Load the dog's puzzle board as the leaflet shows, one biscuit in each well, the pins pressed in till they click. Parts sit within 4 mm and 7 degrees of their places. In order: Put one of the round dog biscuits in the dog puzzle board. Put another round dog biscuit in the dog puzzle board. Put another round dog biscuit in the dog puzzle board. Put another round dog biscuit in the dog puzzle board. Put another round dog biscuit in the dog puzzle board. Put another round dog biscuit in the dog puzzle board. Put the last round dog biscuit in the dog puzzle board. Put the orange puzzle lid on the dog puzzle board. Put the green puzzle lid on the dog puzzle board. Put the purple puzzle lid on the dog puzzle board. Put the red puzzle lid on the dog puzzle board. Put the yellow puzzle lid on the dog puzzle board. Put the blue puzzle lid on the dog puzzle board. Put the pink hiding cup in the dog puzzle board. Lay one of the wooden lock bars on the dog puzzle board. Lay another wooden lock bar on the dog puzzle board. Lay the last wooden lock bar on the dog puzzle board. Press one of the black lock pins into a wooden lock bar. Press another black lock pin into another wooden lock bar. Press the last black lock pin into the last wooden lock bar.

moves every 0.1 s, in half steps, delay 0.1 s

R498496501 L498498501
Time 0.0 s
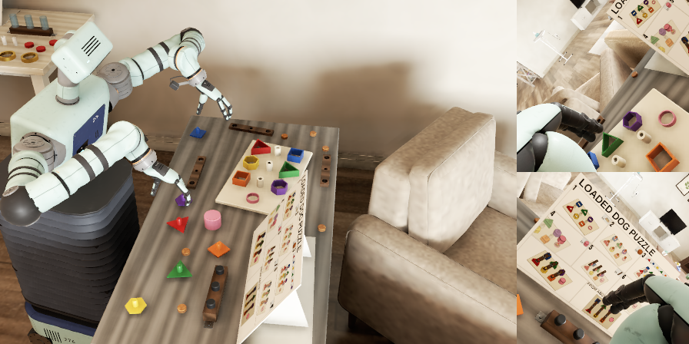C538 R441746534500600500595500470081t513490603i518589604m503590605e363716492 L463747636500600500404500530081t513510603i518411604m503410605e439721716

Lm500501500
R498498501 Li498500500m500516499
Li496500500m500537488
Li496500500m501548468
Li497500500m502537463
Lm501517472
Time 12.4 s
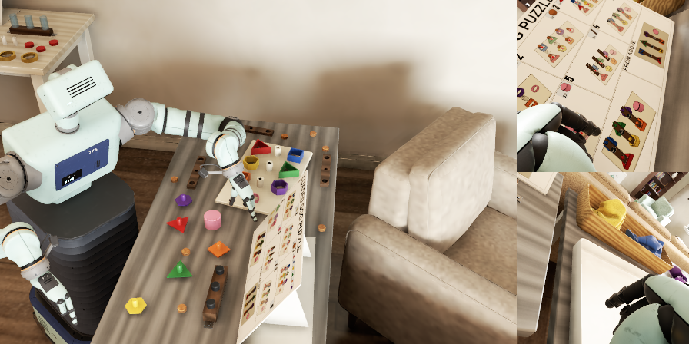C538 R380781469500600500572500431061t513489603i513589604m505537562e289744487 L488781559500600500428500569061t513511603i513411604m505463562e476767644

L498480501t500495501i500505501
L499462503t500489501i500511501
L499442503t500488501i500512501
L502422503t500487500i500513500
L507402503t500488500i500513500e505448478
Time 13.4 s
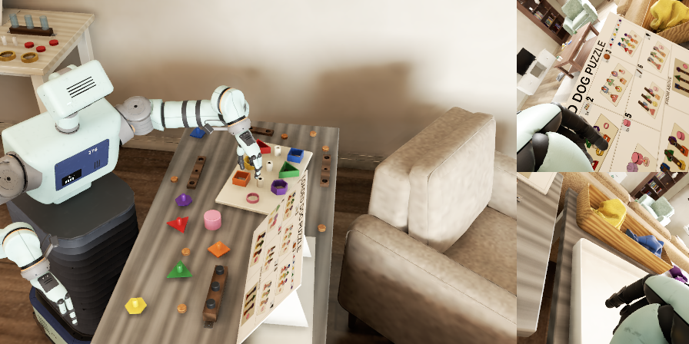C538 R380781468500600500572500431061t513489603i513589604m505537562e288743487 L495739561499600500429499570025t513487604i513435605m505463562e477741635

L573418519t500493499i500507499m500500499
L592440521499500498500t500502500i500497500m500500501
L605468525
L610492526
L610516526500500496500
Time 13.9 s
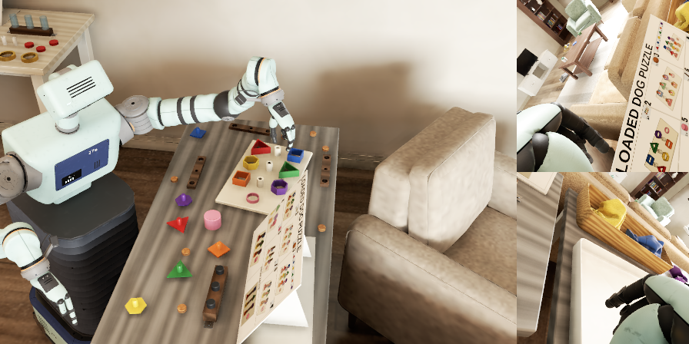C538 R380781469500600500572500431061t513489603i513589604m505537562e289744487 L521725566498600500429499571024t513486604i513436605m505463563e474732626

L602538524
L584566521500500496500
L565590519
L549606515
L537612510501500497500
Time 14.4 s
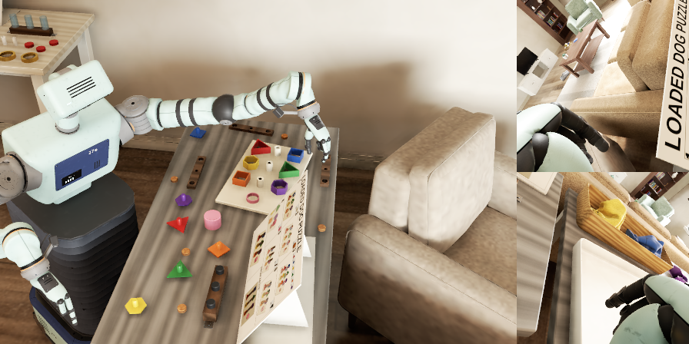C538 R380781469500600500572500431061t513489603i513589604m505537562e288744487 L542745571499600500430500571025t513487604i513435605m505463563e475737624

L526614508
L517614508
L511614507
L509614506
L505614504
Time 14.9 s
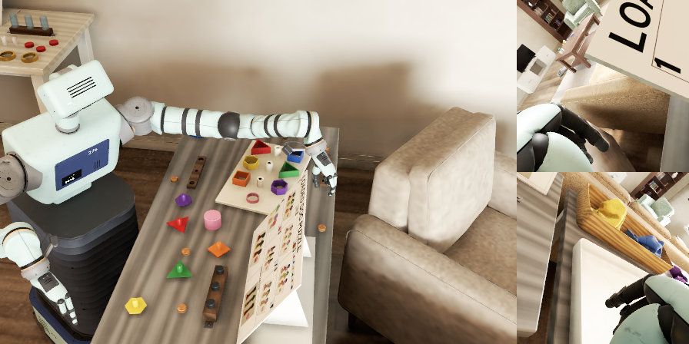C538 R380781469500600500572500431061t513489603i513589604m505537562e288743487 L548781573500600500430500571025t513487604i513435605m505463563e477757631

L502610503498502501500
L501594502
L499572503
L497546502
L497526502
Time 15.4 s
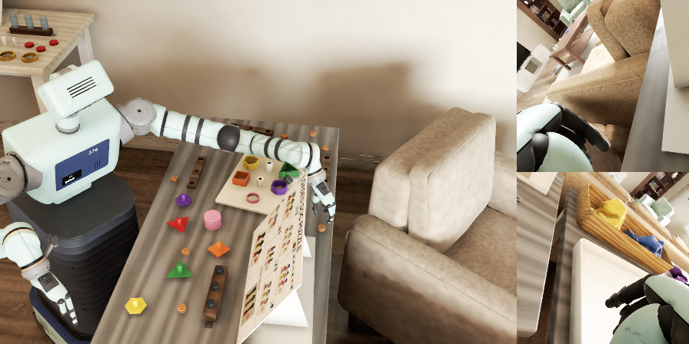C538 R381781469500600500572500431061t513489603i513589604m505537562e288744487 L549801573499600500431500572025t513487604i513435605m505463563e475768633

L497510502
hold
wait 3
L496496500
L494496499
L496496500
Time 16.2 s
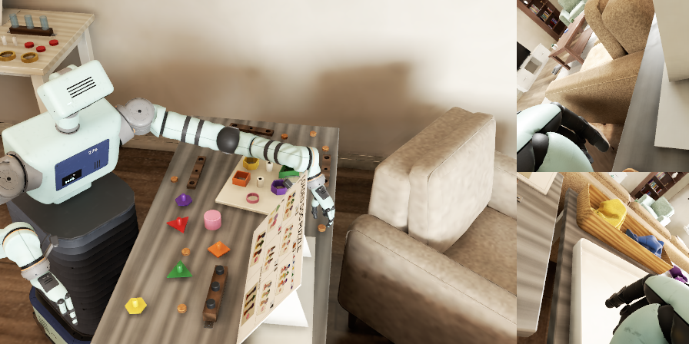C538 R381781469500600500572500431061t513489603i513589604m505537562e288744487 L549803572499600500431500572025t513487604i513435605m505463563e475769633

hold
hold
L500500507501500497500t500499500
L500504512t500490499i500509499m500500498
L499514510t500498500i500502500m500500499
L500520507t500492499i500507499
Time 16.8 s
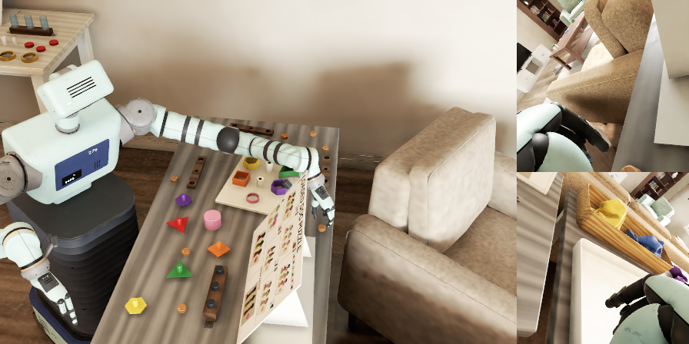C538 R380781469500600500572500431061t513489603i513589604m505537562e288744487 L549804574501600500431500572019t513483604i513439604m505463562e475771634

L499522506t502481495i502518495m500500498
L497522502t500496500i500504500m500500501
L497518502t499507502i499493502
L497512502t499513503
Li498485503
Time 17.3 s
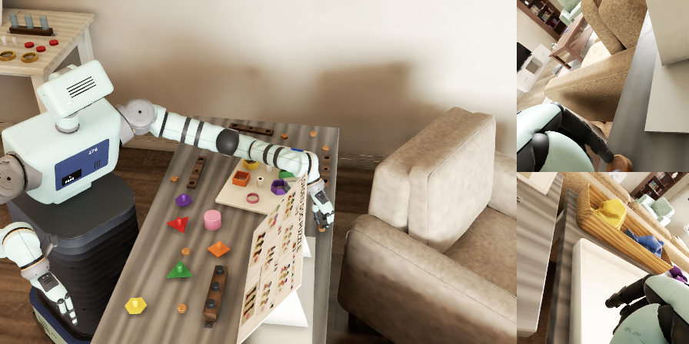C538 R380781469500600500572500431061t513489603i513589604m505537562e289744487 L549810574501600499431501572015t513480604i513442605m505463562e474773634

L501510502t500503500i499491501
Li500498500
Li500501500
hold
L496496505i500502500
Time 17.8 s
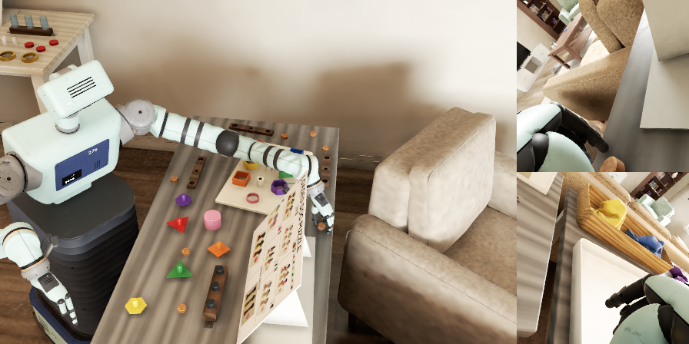C538 R380781469500600500572500431061t513489603i513589604m505537562e288744487 L549811574500600500431500572021t513484604i512436605m505463563e474773634

L494496509i500502500
L492494510
L492494510
hold
hold
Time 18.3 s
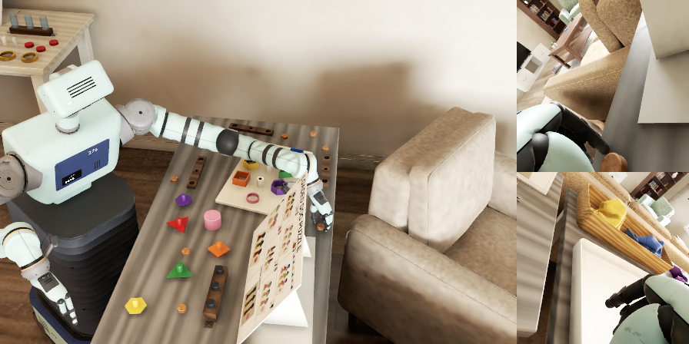C538 R380781469500600500572500431061t513489603i513589604m505537562e288744487 L548811576501600500431500572020t513484604i513438605m505463563e474774637

hold
Lt500495500i500506500
hold
Lt500495500i500506500
Lt500496500i500506500
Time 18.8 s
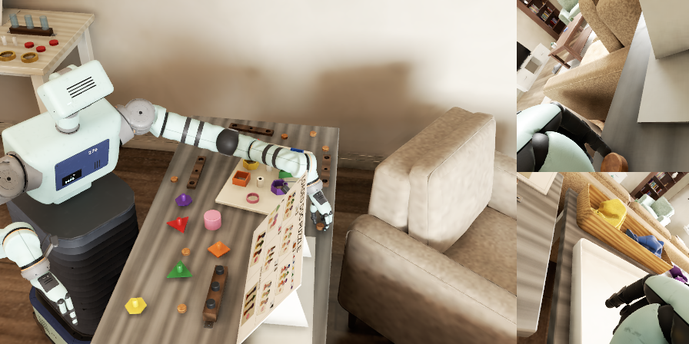C538 R381781469500600500572500431061t513489603i513589604m505537562e288744487 L548811576500600500431500572014t513479604i513443606m505463563e474774637

Lt500496500i500506500
Lt500498499i500504499
Lt500494498i501507497m500500498
Lt501489497i502510496m500500497
L498490504
L498474504500502500500m500500497
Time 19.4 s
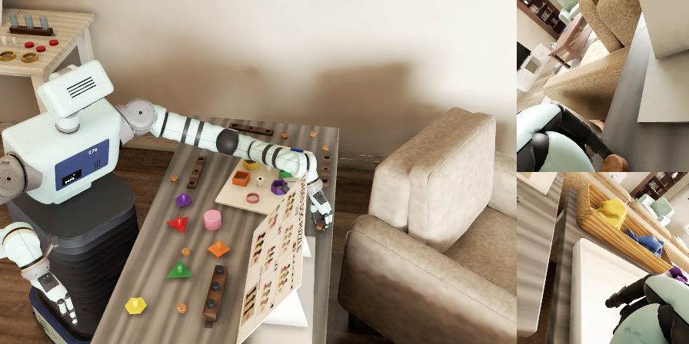C538 R381781469500600500572500431061t513489603i513589604m505537562e288744487 L548811576500600500431500572011t513479604i513446605m505463560e474774637

L495456508500506500500m500500497
L492440517500512500500
L484432536500516500500m500500497
L475434562500520500500
L470448584500522500500e497484579
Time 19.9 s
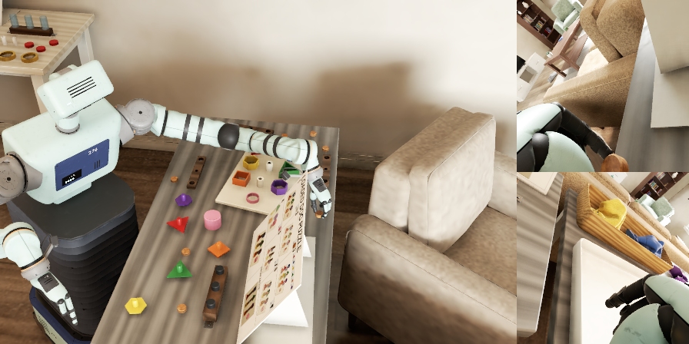C538 R381781468500600500572500431061t513489603i513589604m505537562e288744487 L546797582501600500438501579011t513478604i513446605m505463556e475769646

L465466596499522503500m500500498
L462482603499522503500
L462494603499522503500
L462498603501522502500m500499498
L462498603501524502500
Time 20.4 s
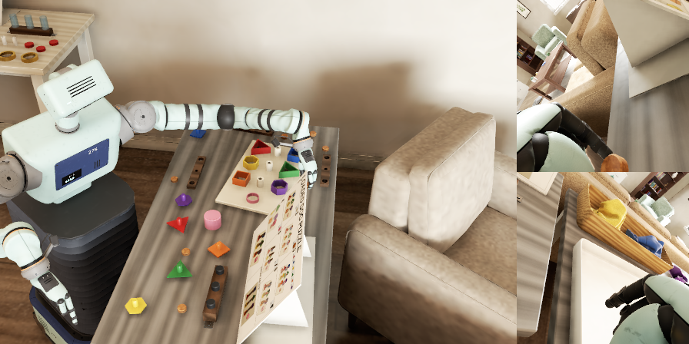C538 R381781469500600500572500431061t513489603i513589604m505537562e288744487 L535791611502600500458501591011t513478604i513446605m505463554e469767672

L462500603500524504500
L461504604500522504500
L466508594501520502500
L472514576501516502500
L480518552501512502500
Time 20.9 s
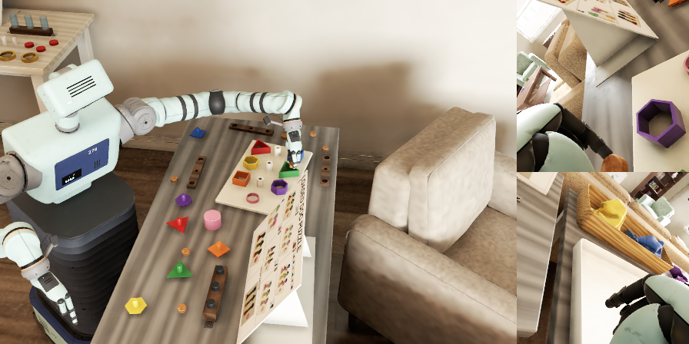C538 R380781469500600500572500431061t513489603i513589604m505537562e289744487 L527793634501600499475501597012t513478604i513446605m505462553e459767689

L487518529501508502500
L493512511
L496504505
hold
hold
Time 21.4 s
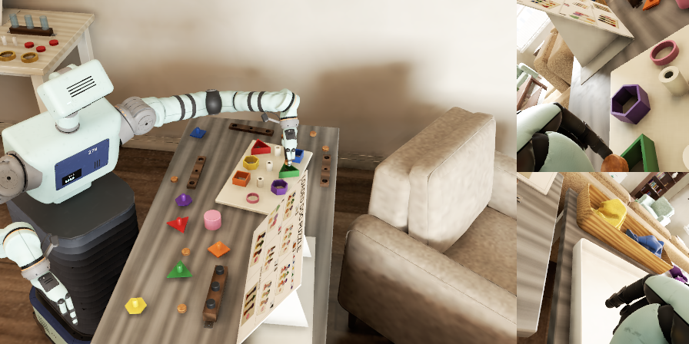C538 R381781469500600500572500431061t513489603i513589604m505537562e289744487 L525796640500600500480501598012t513478604i513446605m505462553e457768690

hold
L496506498
L497514495e504518491
L497516495
L498512497
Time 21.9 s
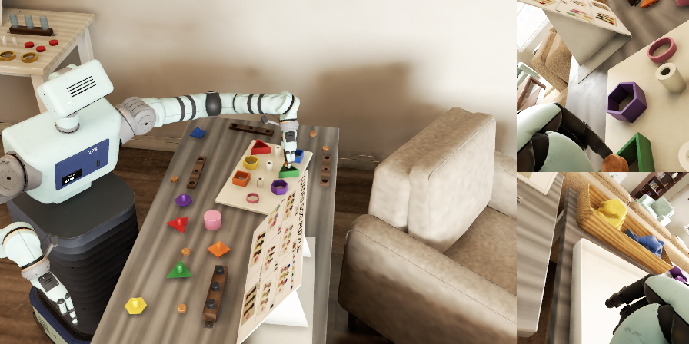C538 R381781469500600500572500431061t513489603i513589604m505537562e289744487 L525800639500600500480500598012t513478604i513446605m505462553e457771690

L497506499t502489497i501509498
hold
hold
L497498499
hold
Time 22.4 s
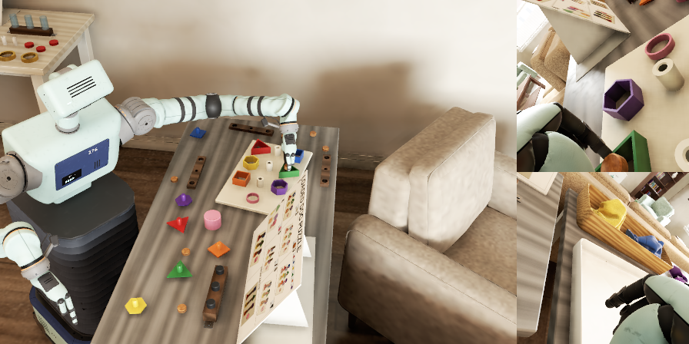C538 R381781469500600500572500431061t513489603i513589604m505537562e289744487 L525801639500600500480500598011t514478604i513445605m505462553e457772690

hold
Lt498507500i499497500
Lt498509501
Lt498509500
Lt499509500i500497500
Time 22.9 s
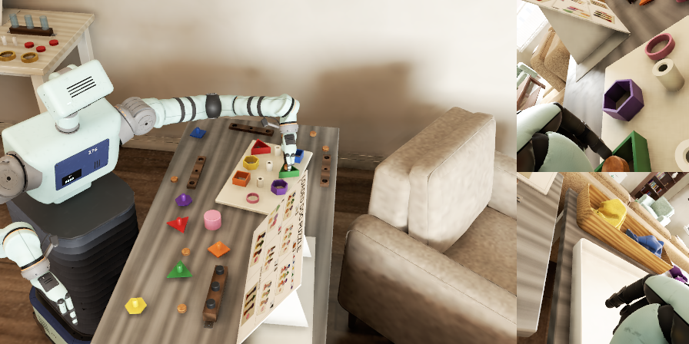C538 R381781469500600500572500431061t513489603i513589604m505537562e289744487 L525801639500600500480500598019t512485604i512444605m505462553e457772690

Lt499504500
Lt499501500i500497500
Li500496500
L497496502t500499500i500496500
Li501496500
Li502495500
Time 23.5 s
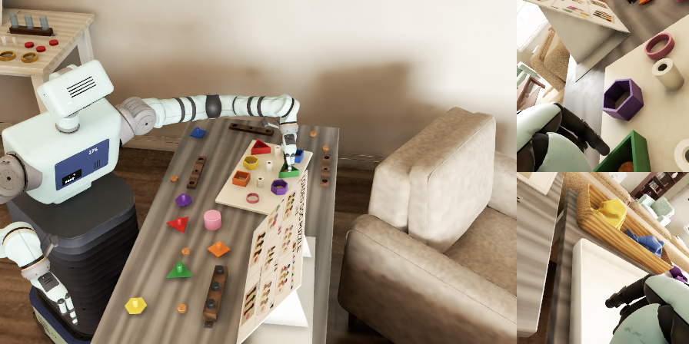C538 R381781469500600500572500431061t513489603i513589604m505537562e289744487 L525801639500600500480500598025t511488604i513438605m505462553e457772690

Li502495500
hold
L498494501t502499500i499500500m500501507
L498480501
L499466498500496500500
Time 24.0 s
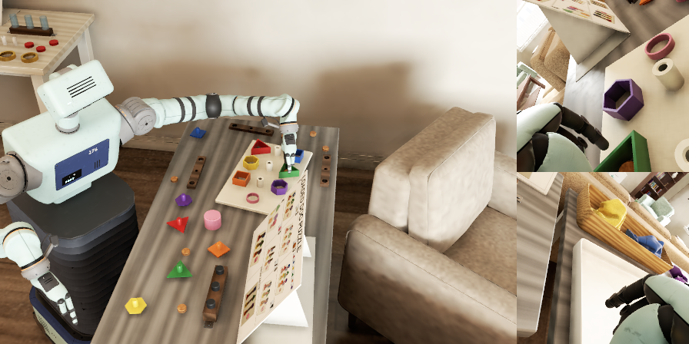C538 R381781469500600500572500431061t513489603i513589604m505537562e289744487 L525798639500600500479500598026t513487604i513434605m505463558e457771690

L503448489500486500500m500500505
L510434475500478500500
L525436449500470500500
L539446427500466500500
L547464412500464500500
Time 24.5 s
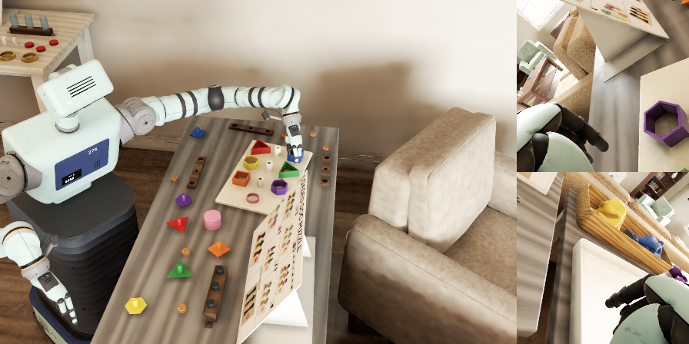C538 R380781469500600500572500431061t513489603i513589604m505537562e289744487 L532784625499600501455499590025t513487604i513435605m506463562e463760685

L550480406499462498500
L552490405498462497500
L551494403498462497500
L550494401499462498500
L548494402501464497500
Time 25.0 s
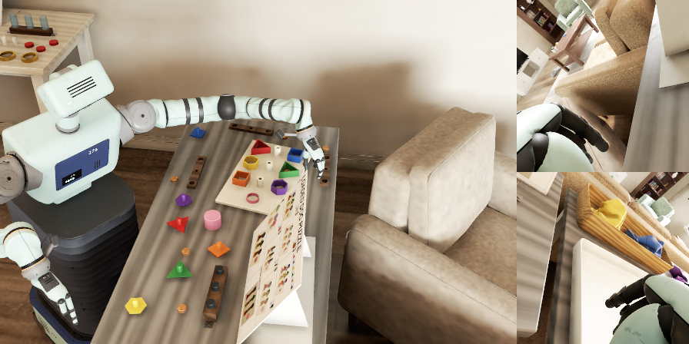C538 R381781469500600500572500431061t513489603i513589604m505537562e289744487 L547783599498600500427498568025t513487604i513435605m505463562e474759661

L540494417500470496500
L530496435500476496500
L519498455500484496500
L512498474501492497500
L503498489
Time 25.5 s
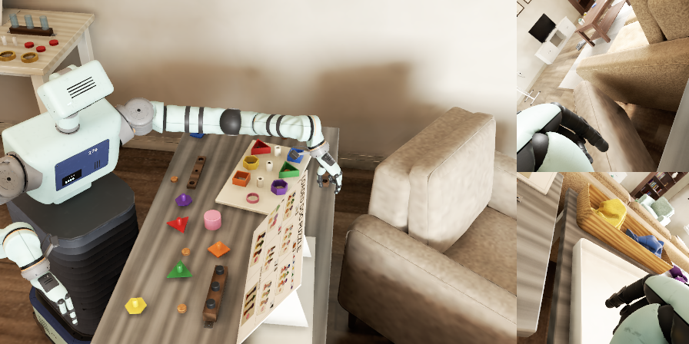C538 R380781469500600500572500431061t513489603i513589604m505537562e288744487 L555783586499600500417499555025t513487604i513435605m505463562e477757640

L498498497
hold
hold
hold
B500501508
B501504522
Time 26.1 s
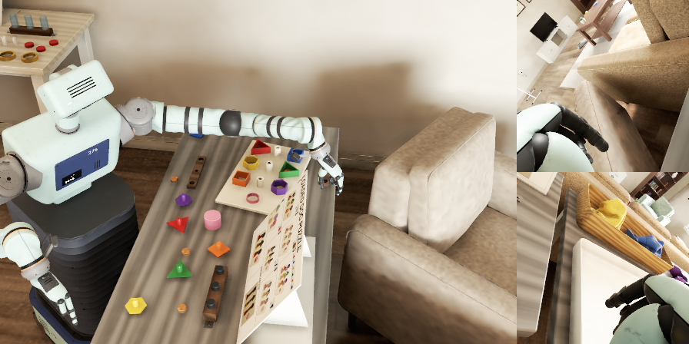C538 R382781469500600500573500432061t513489603i513589604m505537562e290744487 L555783588500600501416499554025t513487604i513435605m505463562e477757641

B502506537
B502508550
B503510560
B503511567
B503511569
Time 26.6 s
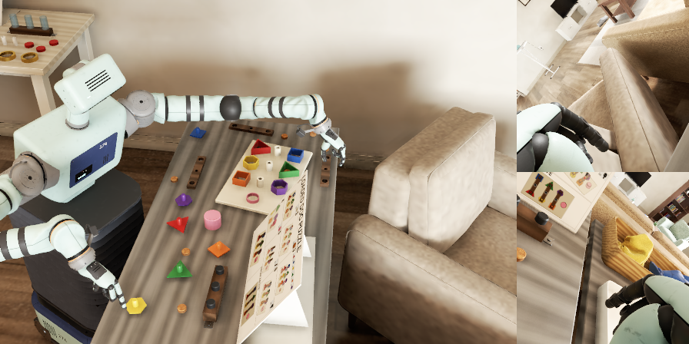C538 R415781483500600500585500448061t513489603i513589604m505537562e321744482 L561783634500600501407499537025t513487604i513435605m505463562e474757671

B503511566
B502510560
B502509551
B502507538
B501504523
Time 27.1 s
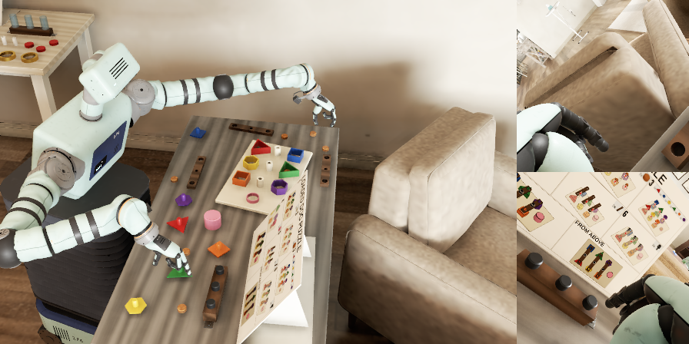C538 R447781507500600499594500467061t513489603i513589604m505537562e354743485 L557783686499600500401499516025t513487604i513435605m505463562e465757701

B500501509
hold
hold
hold
hold
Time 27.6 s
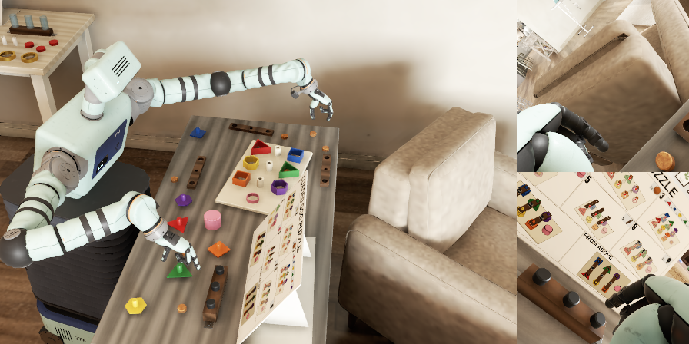C538 R448781507500600500595500468061t513489603i513589604m505537562e357744485 L556783687500600500401499515025t513487604i513435605m505463562e464757703

hold
hold
R496506493500498500500t500501500i500499500
R496518486500496500500t500506501i500494501
R496530479500494500500t500512501i500489501
